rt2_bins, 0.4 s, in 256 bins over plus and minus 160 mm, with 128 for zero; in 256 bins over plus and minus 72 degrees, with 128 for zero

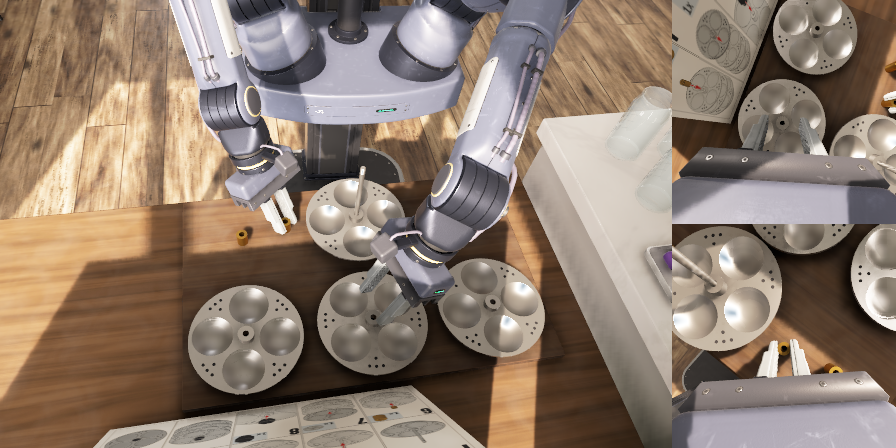R 459 -161 32, 30 31 -90, 72 -69 0, 17. L 644 -35 89, 14 -39 -91, -94 -33 0, 44. Base. Camera 959 -162 754, -56 10 -82, 10 99 6

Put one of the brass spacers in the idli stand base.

0 128 129 136 128 128 128 232 128 128 128 128 128 128 153 128 128 128
